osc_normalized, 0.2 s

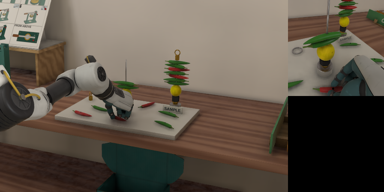R 482 -432 852, 36 31 -88, 65 -76 0, 0, tips 16 34 124, 17 56 125, 7 43 72, -10 40 64, -21 39 58. Base. Camera -836 -1057 1380, 88 36 -30, 38 -92 2

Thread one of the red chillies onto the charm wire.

[0.000, 0.000, 0.000, 0.000, 0.000, 0.000, 1.00, 0.000, 0.007, -0.004, 0.001, -0.007, -0.004, 0.000, 0.001, -0.011, 0.000, 0.000, -0.012, 0.001, 0.006, -0.008, 0.000, 0.000, 0.000]
